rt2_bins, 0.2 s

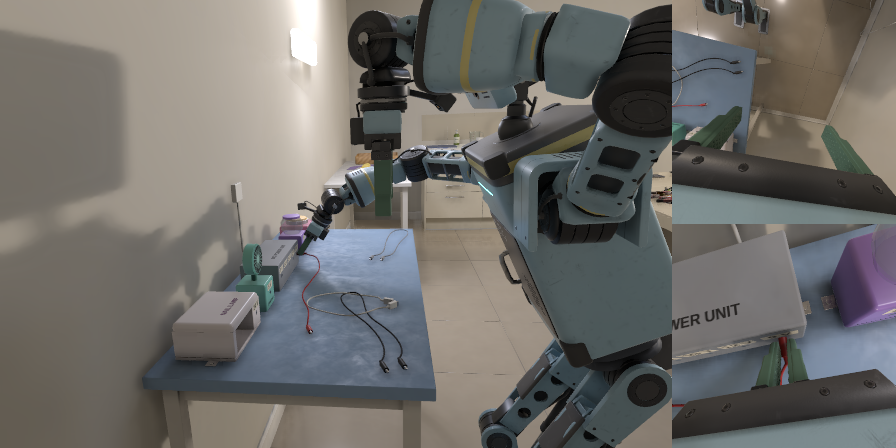R 686 -452 53, 56 1 -83, 1 -100 0, 10. L 366 388 397, 0 0 -100, 0 100 0, 110. Base. Camera 344 1022 519, 14 -96 -24, -99 -14 -4

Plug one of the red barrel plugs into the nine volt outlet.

0 128 128 128 128 128 128 255 128 128 128 128 128 128 0 128 128 128
